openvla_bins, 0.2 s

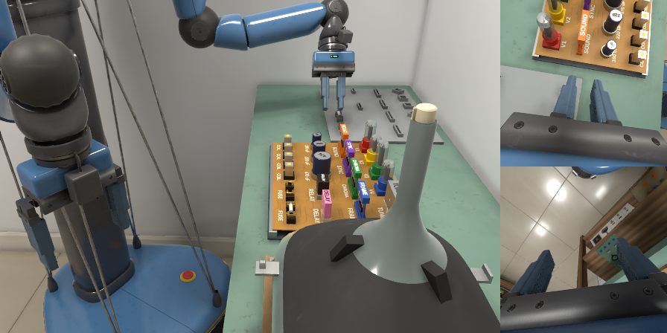R -215 92 562, 2 86 51, 66 -39 64, 94. L 194 -145 1002, -2 99 -10, -100 -1 6, 24. Base. Camera 1221, -2 -86 -51

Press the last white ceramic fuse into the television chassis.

128 128 128 128 128 128 255 140 115 161 128 128 128 65 128 128 128
